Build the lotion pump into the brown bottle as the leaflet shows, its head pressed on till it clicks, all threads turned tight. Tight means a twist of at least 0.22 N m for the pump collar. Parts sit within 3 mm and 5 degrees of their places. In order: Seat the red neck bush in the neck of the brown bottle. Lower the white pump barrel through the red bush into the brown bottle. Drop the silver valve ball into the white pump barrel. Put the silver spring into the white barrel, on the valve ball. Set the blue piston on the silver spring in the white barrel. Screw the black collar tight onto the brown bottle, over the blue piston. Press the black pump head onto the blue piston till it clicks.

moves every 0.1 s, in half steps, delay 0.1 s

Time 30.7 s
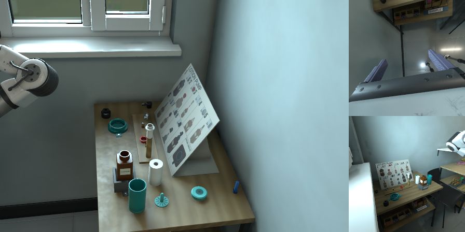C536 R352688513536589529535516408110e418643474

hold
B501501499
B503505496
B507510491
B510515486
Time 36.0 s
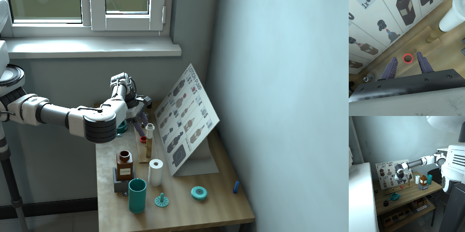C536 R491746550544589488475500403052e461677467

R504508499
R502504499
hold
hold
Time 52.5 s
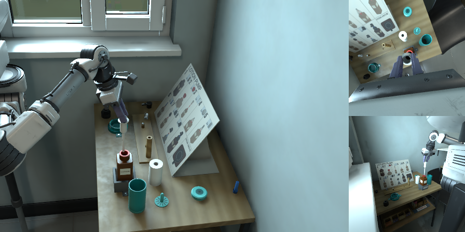C536 R476687491537593501501500400022e409667420

R500580500
R500578500
R499556498
R499530498
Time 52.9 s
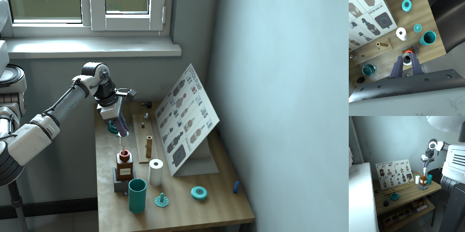C536 R476703491537593501501500400022e407675418

R500512500
R498506501
hold
R500500500
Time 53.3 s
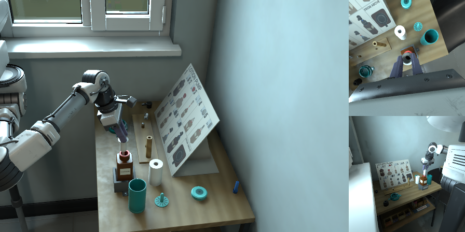C536 R476707491537593501501500400022e407678418

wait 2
R503502500
R503506500
R504508502
R504508502
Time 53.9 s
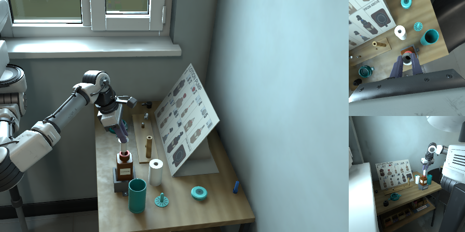C536 R477708491537593501501500400022e407678418

R504508499
R502508499
R500506500
R500506500
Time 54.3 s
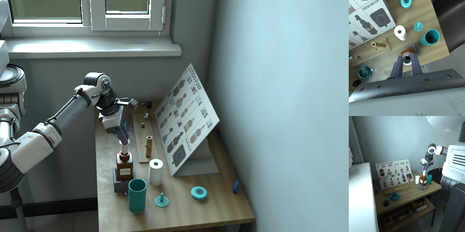C536 R477709491537593501501500400022e407679418

R500508500e497498500
R500510500e498498501
R500510500e496500498
R500514500e500508500
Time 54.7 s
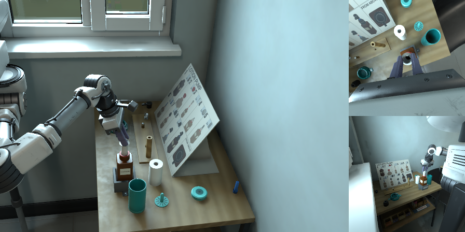C536 R477711491537593501501500400022e407679418

R500522500e499512498
R500532500
R500538500
R498536501
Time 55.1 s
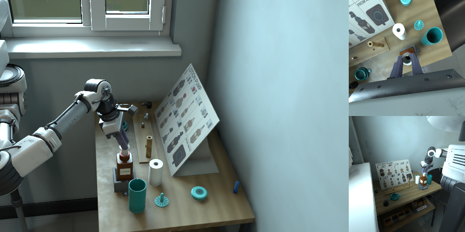C536 R477716491537593501500500400022e406682417

R500528500
R500518500
R500508500
hold
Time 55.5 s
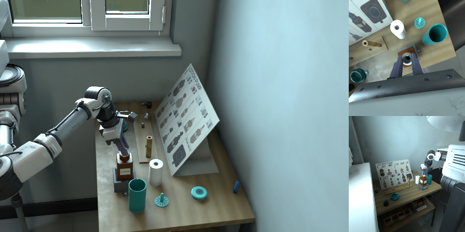C536 R477721491537593501500500400022e406685417

hold
hold
R500504500498500501512
hold
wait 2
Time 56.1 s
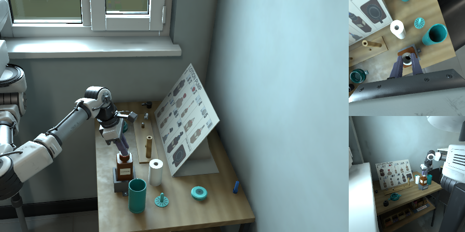C536 R477721491537593500500500400022e406685417

hold
hold
R500498500
R499480506
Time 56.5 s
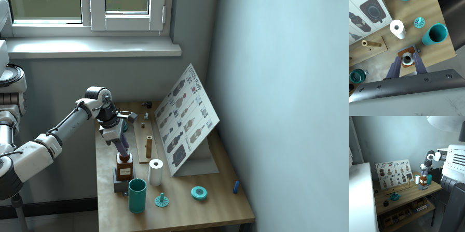C536 R477722491537593500500500400034e406685417

R502462519500498500497
R509472555500496500500e552468519
R515494588500494500494
R518514604500490500500
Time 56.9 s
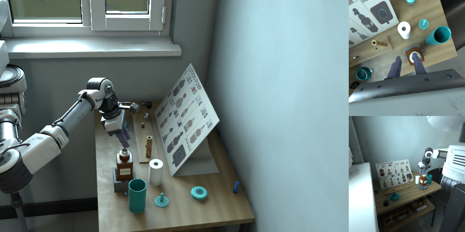C536 R478717499537593501502500400028e412681419

R517522605500490500500
R515526607500488500500e593492560
R517528605500488500500e589496567
R515532604500488500500e582502572
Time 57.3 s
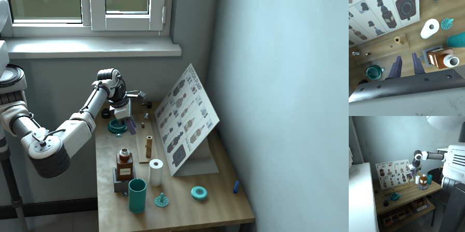C536 R482721523537593504511500401028e434678432

R515536604500486500497e576504577
R517536603502486499500
R516538601502488499500
R514542599500488500500
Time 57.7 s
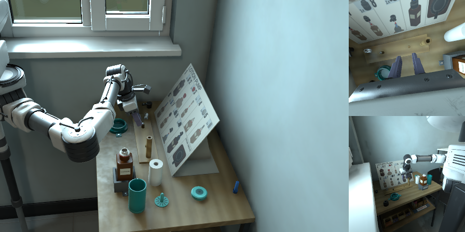C536 R486730548536593507521500402025e454680454

R513544598500488500500
R515548594502490499500
R514548584500492497500e534522576
R510542559502494499500e522518552
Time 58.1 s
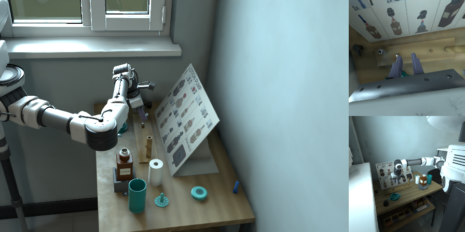C536 R488739566535593510528499404025e462684468

R504532533502496499500e510514528
R501520514
R502510506
R503504503
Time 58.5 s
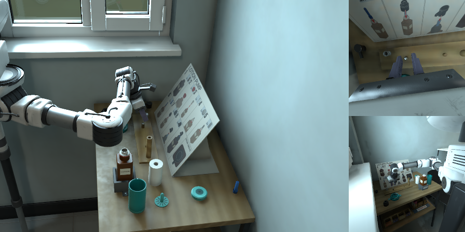C536 R489745573536593511530500405025e465687476

hold
hold
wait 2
R498514504
R496528508
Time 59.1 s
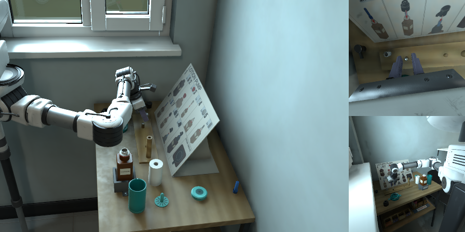C536 R490746574536593511530500405025e465687476

R495532507
R497528505
R497526503
R498522501
